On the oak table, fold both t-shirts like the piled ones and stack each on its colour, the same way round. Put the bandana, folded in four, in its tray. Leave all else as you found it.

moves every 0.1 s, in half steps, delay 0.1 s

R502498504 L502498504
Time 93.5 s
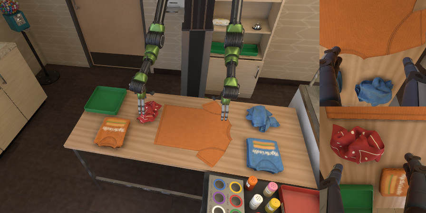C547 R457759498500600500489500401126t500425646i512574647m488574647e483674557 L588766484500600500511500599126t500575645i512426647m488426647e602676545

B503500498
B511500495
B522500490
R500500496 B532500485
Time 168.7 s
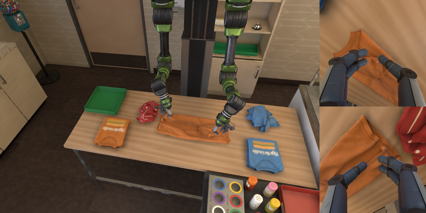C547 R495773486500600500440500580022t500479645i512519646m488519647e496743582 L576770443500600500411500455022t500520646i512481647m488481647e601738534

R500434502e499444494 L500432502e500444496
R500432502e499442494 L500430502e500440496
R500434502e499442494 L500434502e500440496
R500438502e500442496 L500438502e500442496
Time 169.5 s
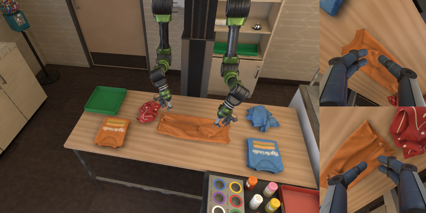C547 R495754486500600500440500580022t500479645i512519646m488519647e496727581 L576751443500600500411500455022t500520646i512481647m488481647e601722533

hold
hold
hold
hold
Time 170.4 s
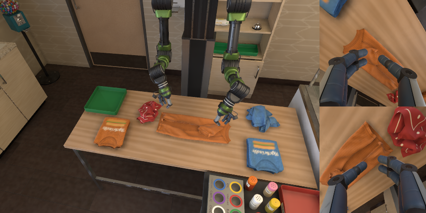C547 R494749486500600500442500581022t500479645i512519646m488519647e497720582 L574747443500600500410500456022t500520646i512481647m488481647e602715533

B505544443
B507551435
B508555430
B508556428
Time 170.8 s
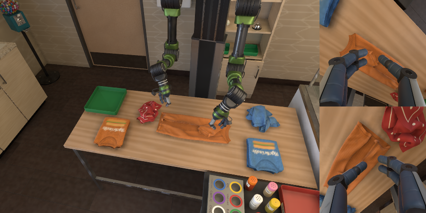C547 R494749491500600500455500589022t500479645i512519646m488519647e512720585 L567747435500600500404500471022t500520646i512481647m488481647e607715519

B508553430
B507548436
B506541446
B504532459
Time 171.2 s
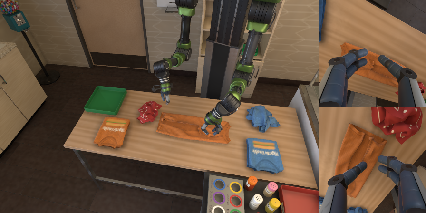C547 R495749496500600500476500597022t500479645i512519646m488519647e535720584 L553747425500600500400500493022t500520646i512481647m488481647e612715497

B502521474
B500509489
hold
hold
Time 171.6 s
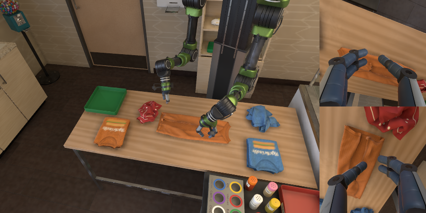C547 R496749497500600500483500599022t500479645i512519646m488519647e540720583 L549747423500600500400500500022t500520646i512481647m488481647e612715493

hold
hold
hold
hold
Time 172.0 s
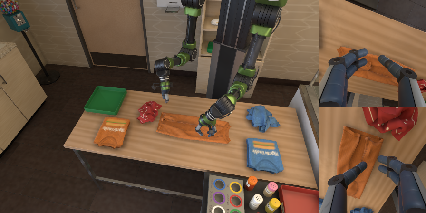C547 R495749499500600500483500599022t500479645i512519646m488519647e540720583 L548747424500600500400500500022t500520646i512481647m488481647e612715493

hold
hold
hold
R534504499500492500500 L517504509500502500500
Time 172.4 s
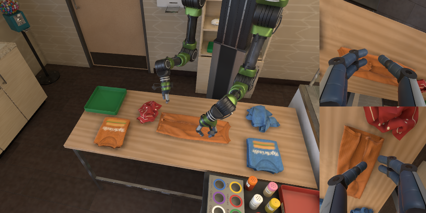C547 R496749498500600500483500599022t500479645i512519646m488519647e540720583 L549747424500600500400500500022t500520646i512481647m488481647e612715493

R568510494500482500500t500501500m500499500 L533512511
R595514490500476500500m500499500 L548518516500504500500
R605514489500474500500m500499500 L552520518500504500500
R607514488500474500500m500501500 L552520520500506500500
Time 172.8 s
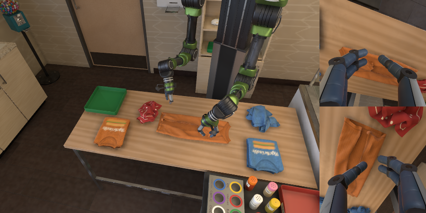C547 R505751497500600500474500597021t500480645i512519646m488518647e543720586 L553749425500600500400500501022t500520646i512481647m488481647e615716497

R605516489500472500500m500501500 L550520520500506500500
R602518491500472498500 L548520518500506500500
R600518491500474498500m500499500 L546522518t500499500i500501500m500501500
R597518489498474498500m500499500 L546520516500504500500
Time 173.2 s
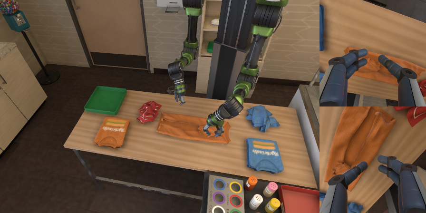C547 R520753495499600500462499592022t500480645i512519646m488519647e544720589 L560752428500600500400500504022t500520646i512481647m488481647e619717500

R595518490498474498500 L544522518500504500500
R593518490500474498500 L544520516500506500500
R591518490500476498500 L542522516
R589518488500476500500 L540522517500504500500
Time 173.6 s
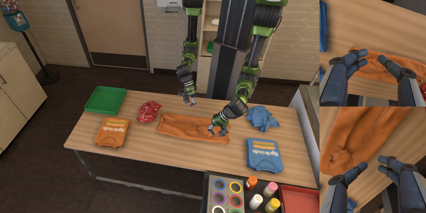C547 R537757493500600500448500585021t500480645i512519646m488518647e545720590 L568756430500600500400500507020t500519646i512482647m488482647e623719505

R585520488500476500500 L538522517500504500500
R583520489500476500500 L535522515500504500500
R579518489498476498500 L533522515500504500500
R577518489498478498500 L531522515500504500500
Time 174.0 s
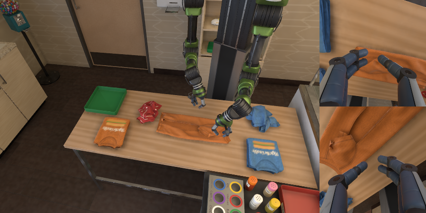C547 R550760490499600500437499578021t500480645i512519646m488518647e545720588 L574759432500600500400500509020t500519646i512482647m488482647e625719509

R575518489500478498500 L529520515500504500500
R573520489500478498500 L527522516500504500500
R569520490500478498500 L525522516500504498500
R567522490500478500500 L523522514500504498500
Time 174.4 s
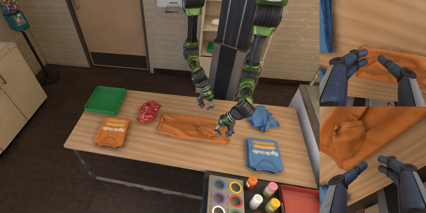C547 R562763488500600500428500569021t500480645i512519646m488518647e545720585 L579763434499600500401499511020t500519646i512482647m488482647e627720513

R565520488500480500500 L521522514
R563520488500480500500 L521522514500504500500
R561522489498480498500 L519522514
R559522489498480498500 L519522514498504500500
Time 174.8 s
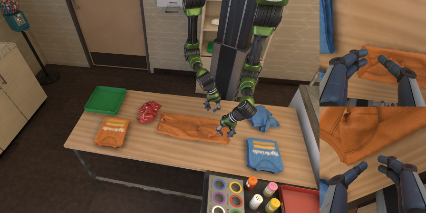C547 R571766486499600500421499562021t500480645i512519646m488518647e546720582 L582766436500600500401500513020t500519646i512482647m488482647e628720515

R557522489500480498500 L519522514498504500500
R555522489500480500500 L519522514500504500500
R553522489500482500500 L517522513500504500500
R553524489500482500500 L517524513
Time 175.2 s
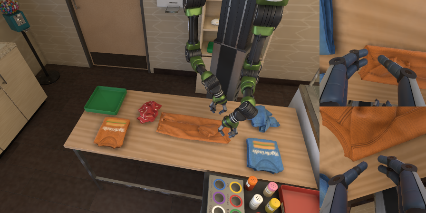C547 R580770484500600500415500553021t500480645i512519646m488518647e547719578 L585770438500600500401500515020t500519646i512482647m488482647e629720517

R551522489500482498500 L515524513500504500500
R549524490500482498500 L515524513
R545524490498482498500 L513522511
R543524490498482500500 L511522511500502500500
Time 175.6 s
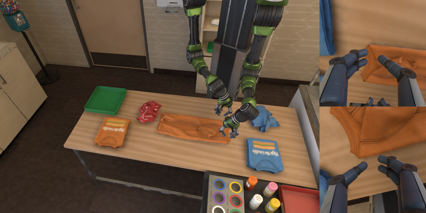C547 R588774482500600500410500544021t500480645i512519646m488518647e550718573 L587774439500600500401500517020t500519646i512482647m488482647e629720519

R541524490500484500500 L509522511
R539524490500484500500 L509524511500504500500
R536524493500484500500 L507524511
R526516494
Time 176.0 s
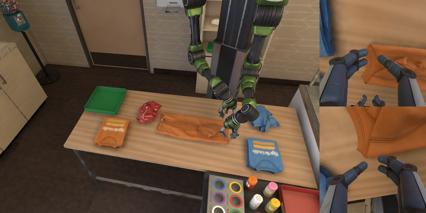C547 R596778480499600500406499534021t500480645i512519646m488518647e553717567 L589778441500600500402500518020t500519646i512482647m488482647e630720521

L503508506
hold
hold
hold
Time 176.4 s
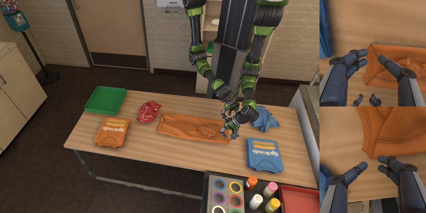C547 R598780479500600500405500531021t500480645i512519646m488518647e553716566 L590780441500600500402500519020t500519646i512482647m488482647e630720521

R498512502500498500500 L498512504498500498500
R498526502500496502500 L498524504
R498534502500494502500 L498534504500500496500
R498536502500494502500 L498536504
R498534502500494502500 L498534502
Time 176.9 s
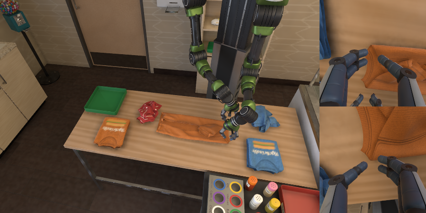C547 R598783479499600500404499529021t500480645i512519646m488518647e554716565 L590783442501600500402501519020t500519646i512482647m488482647e630720521

R498532502500494502500 L498532504498500498500
R498528502 L498528504498500498500
R500526502 L498524504
R500522502 L498522502
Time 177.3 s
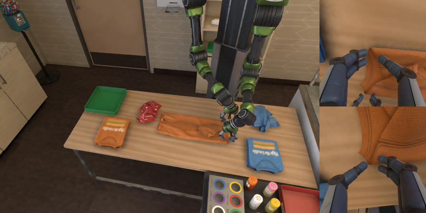C547 R598789479498600501404498526021t500480645i512519646m488518647e554716563 L589789442502600500402502519020t500519646i512482647m488482647e630720521

R500520502 L500520502
R498516502 L500516502
R498514502 L500512502
L500508502
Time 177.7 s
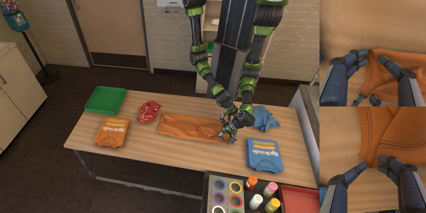C547 R598792479498600501403498526021t500480645i512519646m488518647e555715562 L589792442502600500402502519020t500519646i512482647m488482647e630720520

hold
Rm500501500 Lt500501500
hold
Ri500500501m500501501 Lt500501500
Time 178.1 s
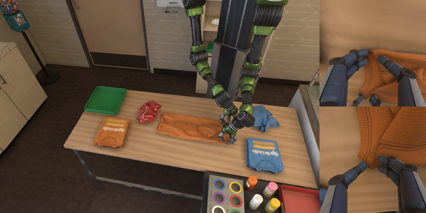C547 R598793479498600500403498526021t500480645i512518646m488518646e555715562 L589793442502600499402502519020t500519645i512482647m488482647e629720520

hold
Rt500503500i500497501m500498501 Lt500498500i500503500m500502500
R496504504t500510497i500493498m500494498 L498502502t500493498i500507498m500506498
R494504505t500521491i500484494m500485494 L494502503t500484494i500513495m500513495
R490504505t500528484i500477489m500477490 L490502503t500475487i500520491m500521491
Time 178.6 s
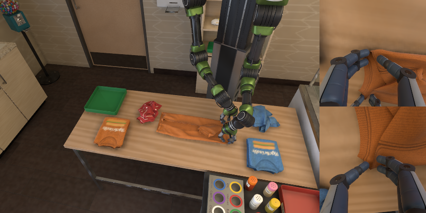C547 R597793479497600500403497526004t500490642i512511645m488511644e555715562 L589793442502600499402502519007t500512643i512488645m488488645e629720520

R490502505t500522487i500480491 L488500505t500475486i500521490m500521490
R489500507t500518490m500484493 L488498505t500483490m500515493
R489498507m500484493 L489498507t500486493i500514494m500513494
R489498507i500485493 L488498505m500513494
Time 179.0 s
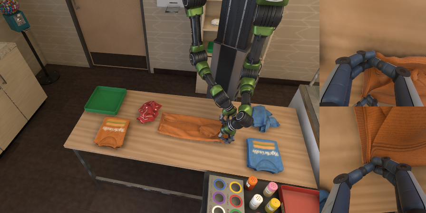C547 R596793479498600500403498526000t500496640i512506643m488507643e554715563 L587793442502600499402503519000t500499637i512497641m488497641e629720520

R488498505t500518489m500483492 L488498505t500487493i500514494
Rt500519489i500484492 Lt500486492i500514493m500514493
Li500515492
R498500502 Lm500515493
